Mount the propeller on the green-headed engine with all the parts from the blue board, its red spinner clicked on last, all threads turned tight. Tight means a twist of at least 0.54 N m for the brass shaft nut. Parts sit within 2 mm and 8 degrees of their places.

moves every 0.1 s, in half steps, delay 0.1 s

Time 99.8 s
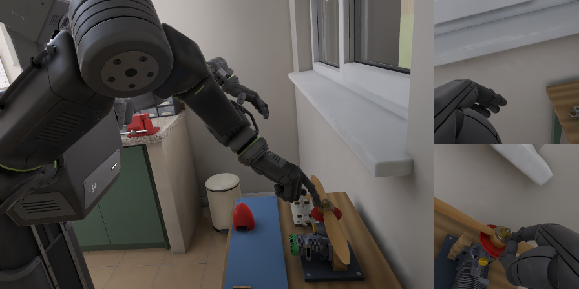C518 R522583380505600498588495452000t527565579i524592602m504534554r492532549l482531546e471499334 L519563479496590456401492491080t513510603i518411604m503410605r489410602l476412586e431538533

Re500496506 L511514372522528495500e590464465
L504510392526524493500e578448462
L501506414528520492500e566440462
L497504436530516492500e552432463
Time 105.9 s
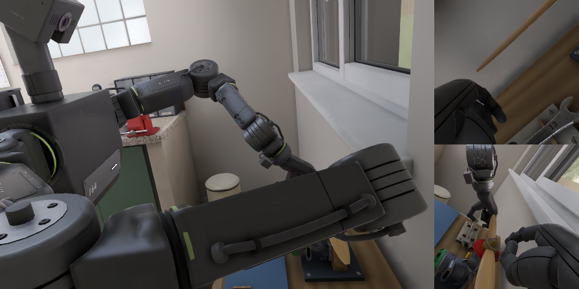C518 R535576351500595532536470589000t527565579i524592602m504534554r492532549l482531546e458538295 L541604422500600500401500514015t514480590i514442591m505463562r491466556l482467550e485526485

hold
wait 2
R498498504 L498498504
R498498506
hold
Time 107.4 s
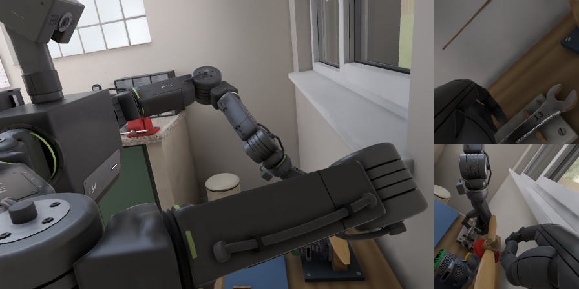C518 R535576351499595532536470589000t527565579i524592602m504534554r492532549l482531546e458538296 L540613421500600500401500514015t514480590i514442591m505463562r491466556l482467550e486532484

hold
L498500502
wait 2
Lt500495500i500505500
hold
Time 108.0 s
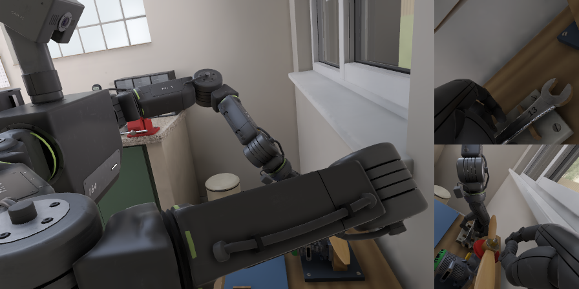C518 R535576351499595532536470589000t527565579i524592602m504534554r492532549l482531546e458538296 L540615421500600500401500514015t514480590i514442591m505463562r491466556l482467550e486533484

Li501505500
Li501505500
Lt500498500i501505500
Li500505500
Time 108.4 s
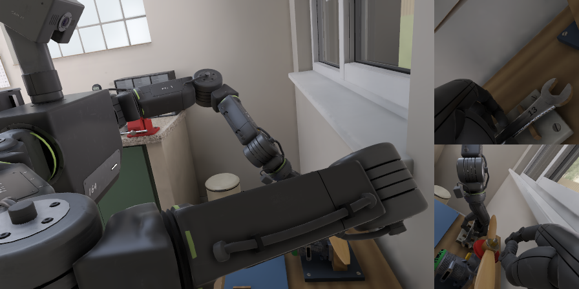C518 R535576351499595532536470589000t527565579i524592602m504534554r492532549l482531546e458538296 L540615421500600500401500514007t514475591i515447592m505463562r491466556l482467550e486533484

Lt500497500i500505500
Lt500501500i500501500
Lt501498499i501503498m500500499r500500499l501500499
Lt501497498i501504497m500500497r500500497l501500498
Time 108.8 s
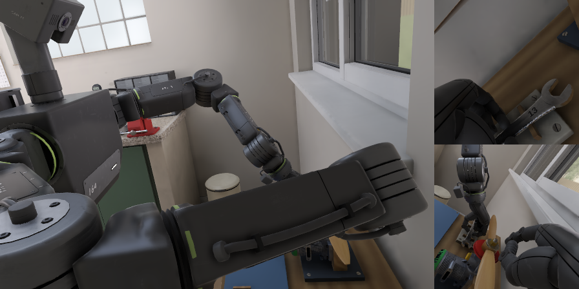C518 R535576351499595532536470589000t527565579i524592602m504534554r492532549l482531546e458538296 L540615421500600500401500514005t514475591i515451592m505463562r491466556l482467550e486533484

Lt501495498i501505498
L498498500m500500497l501500498
L498494502m500500497r500500498l500500498
L498492502r500500498
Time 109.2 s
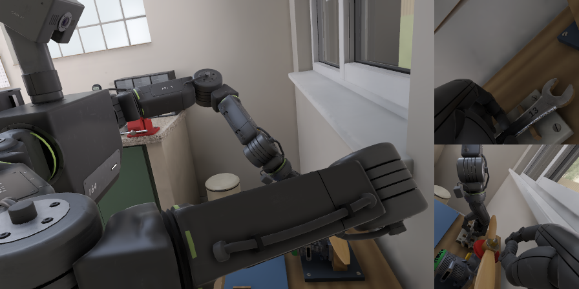C518 R535576351499595532536470589000t527565579i524592602m504534554r492532549l482531546e458538296 L540615421500600500401500514003t515474590i516452591m505463559r492466553l483467548e486533484

L498488502m500500497r500500498l500500498
L498484500t500495498i500504498r500500498e500486496
Re504494502 L498482500
Lm500499498r500499498l500499499
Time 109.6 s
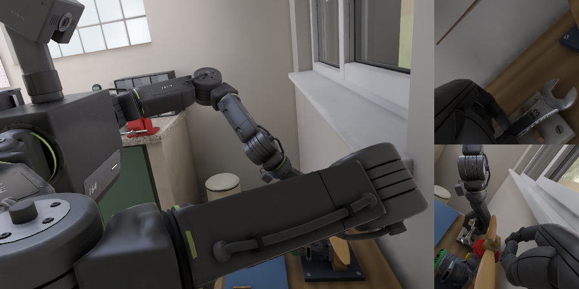C518 R535576351499595532536470589000t527565579i524592602m504534554r492532549l482531546e458538296 L540613421500600500401500514003t515474591i516453591m505463555r492467551l482467545e486532484

hold
hold
hold
L479490509500496504500
L459478514502494508500
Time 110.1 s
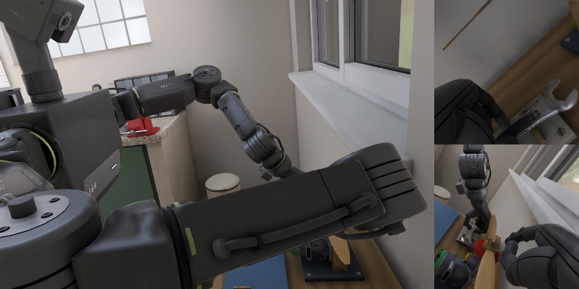C518 R535576351499595532536470589000t527565579i524592602m504534554r492532549l482531546e458537296 L540612421500600500401500514003t514474591i516453591m505462554r492466549l482466545e486531484

L443456519501490512500
L439438517503488514500t501494497i501503499r500499499l500499499
L451420509503486516500
L468410498505488518500e488442497
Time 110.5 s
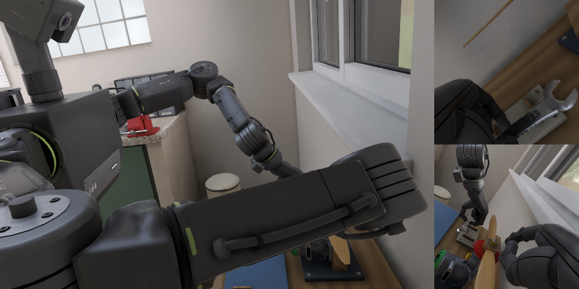C518 R535576351499595532536470589000t527565579i524592602m504534554r492532549l482531546e458537296 L532606424494600501401494509003t514474591i516453591m505462554r492465549l482466544e484526488

L489408479505488518500e498444472
L502412460505486518500e505450452
L515426439503486518500
L524442425503486518500
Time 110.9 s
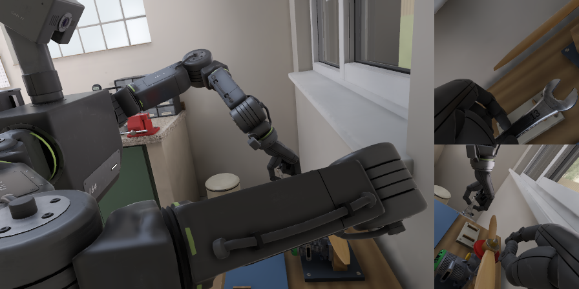C518 R535576351499595532536470589000t527565579i524592602m504534554r492532549l482531546e458537296 L529591421484599502401484501003t515473591i516453591m505462554r492465548l482465544e483517486

L533458416503488516500
L535468414503488516500
L532476420503490512500
L526480431501492510500
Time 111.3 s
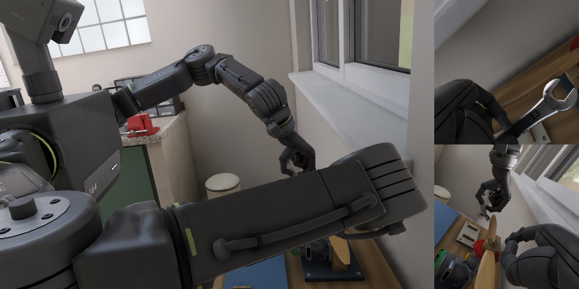C518 R535576351499595532536470589000t527565579i524592602m504534554r492532549l482531546e458537296 L534583408474596503404474493003t515473591i516453591m505462554r492465548l482465544e487516470

L514488457500494506500
hold
hold
hold
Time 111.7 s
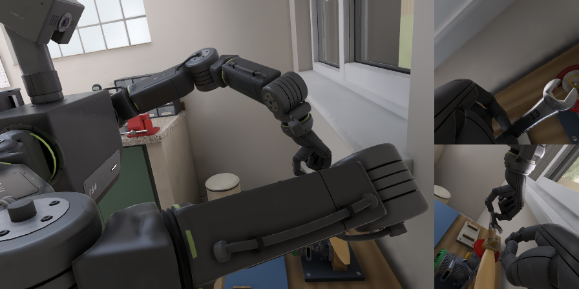C518 R535576351499595532536470589000t527565579i524592602m504534554r492532549l482531546e458537296 L537581398468595502406469488003t515473591i516453591m505462554r492465548l482465544e488518459

hold
hold
R501506512 L498512500504500494500e499498490
R507512524 L496522500509500490500
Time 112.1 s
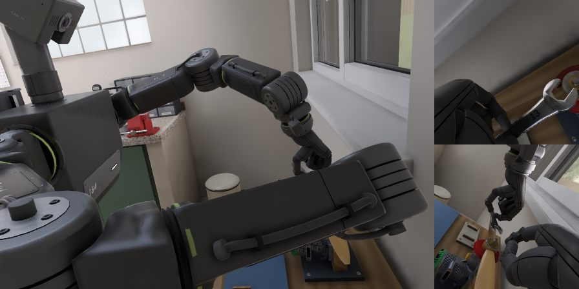C518 R535576351499595532536470589000t527565579i524592602m504534554r492532549l482531546e458537296 L537581398469595502406469488003t515473591i516453591m505462554r492465548l482465544e488518459

R512518537 L496520502
R514518541 L496510502504500494500
R514518541
R512516539
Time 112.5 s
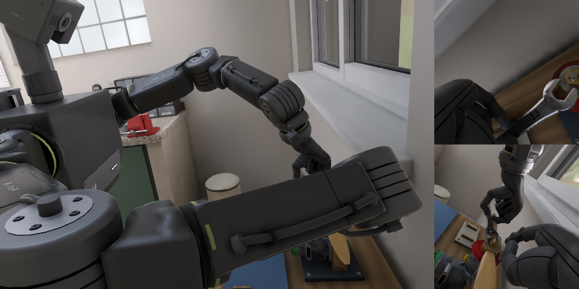C518 R537579356499595532536470589000t527565579i524592602m504534554r492532549l482531546e461538298 L537584398473596506404474487003t515473591i516453591m505462554r492465548l482465544e488518457

R507512526
hold
L498498502
hold
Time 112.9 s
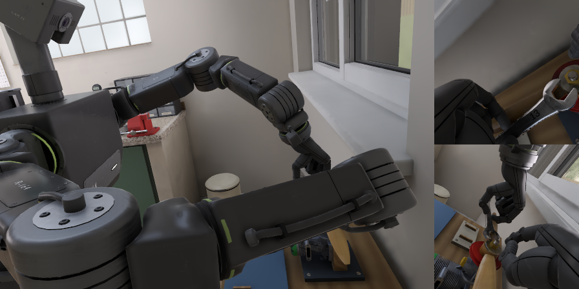C518 R539581360499595532536470589000t527565579i524592602m504534554r492532549l482531546e464540301 L537584398473596506404474487003t515473591i516453591m505462554r492465548l482465544e488517457

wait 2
L500500500
L500500498
L500500496
L498498496i500503500
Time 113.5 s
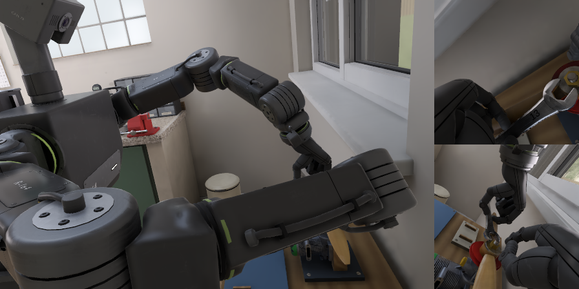C518 R539581360499595532536470589000t527565579i524592602m504534554r492532549l482531546e464540301 L538584398473596506404474487003t515473591i516453591m505462554r492465548l482465544e488518457

L498498496
L498498496
L500498496
hold
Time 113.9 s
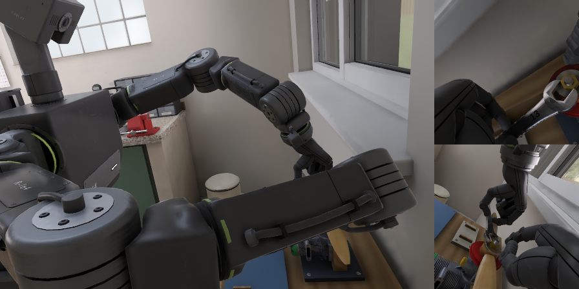C518 R539581360499595532536470589000t527565579i524592602m504534554r492532549l482531546e464540301 L538584397473596506404474487003t514473591i516452593m505462554r492465548l482465544e488518456

hold
hold
R501500510498500500500 L498498500
R503504516 L500498496
R505508518 L500498492
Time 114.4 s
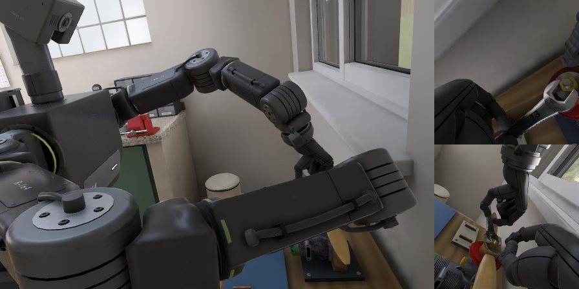C518 R539581360499595532536471589000t527565579i524592602m504534554r492532549l482531546e464540301 L538584396473596506404474487003t514473591i516453593m505462554r492465548l482465544e488518455

R503510516e509500513 L501498490
R503508512 L501498490
R501506512 L502498492
hold
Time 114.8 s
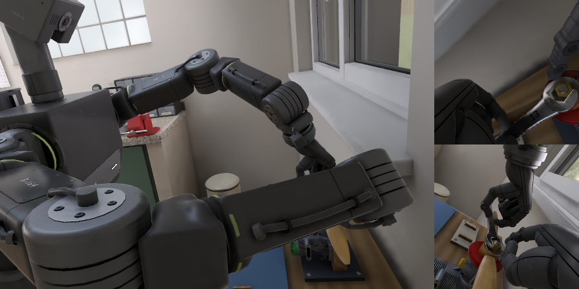C518 R540583363499595531536471589000t527565579i524592602m504534554r492532549l482531546e465540303 L538584394473596506404474487003t514473591i516453593m505462554r492465548l482465544e488519453

R500502506 L498498498
L498498500
hold
hold
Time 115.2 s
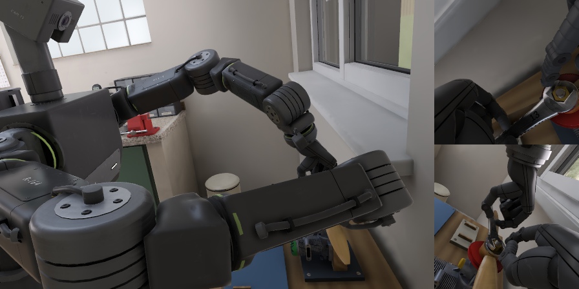C518 R541584364499595531536471589000t527565579i524592602m504534554r492532549l482531546e466540303 L539584394473596506404474487003t514473591i516452593m505462554r492465548l482465544e488519452

R498502502
R498508502
R498510502 L498500502
R496512500
R496512500 L498502502
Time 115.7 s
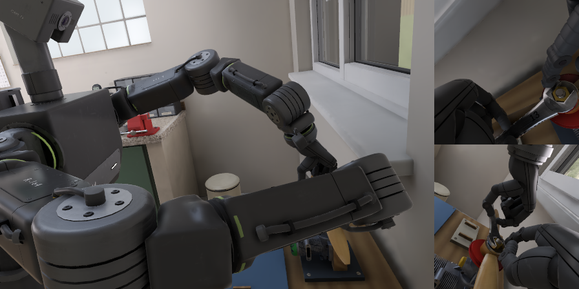C518 R541585364499595531536471589000t527565579i524592602m504534554r492532549l482531546e466541304 L539584394473596506404474487003t514473591i516452593m505462554r492465548l482465544e488519452

R496514500 L498502502t502495497i500504497
Ri500499500
hold
R498506504i500496501
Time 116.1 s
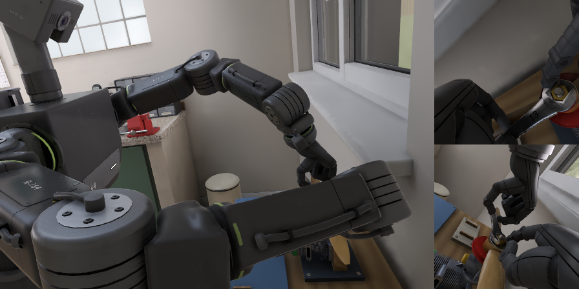C518 R540586364500595532536470589000t527565579i525596600m504534554r492532549l482531546e466542303 L539585394473596506404474487003t514474590i515452592m505462554r492465548l482465544e488519452

hold
R498504504
Ri499496502
Lt501497499i500502499
Ri499495502 Lt500500501i500501500
Ri499494503 Lt500501500i500499500
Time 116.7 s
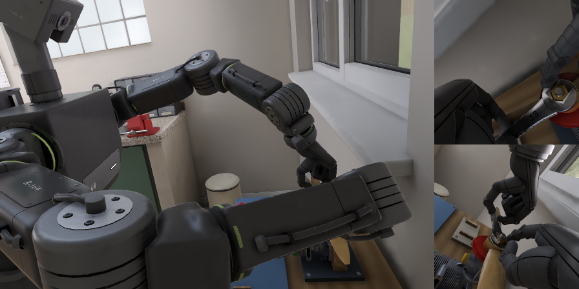C518 R541586364500595532536470588000t527565579i525596600m504534554r492532549l482531546e466542304 L539585394473596506404474487004t514474590i515453592m505462554r492465548l482465544e488519452

Ri499493503 Lt500502500i500498500
L498500502t500503499i500497499
Ri498491504 Lt500506500i499491500m500501503r500501502l500500501
Ri498490504 Li499491500m500500505r500501504l500500503
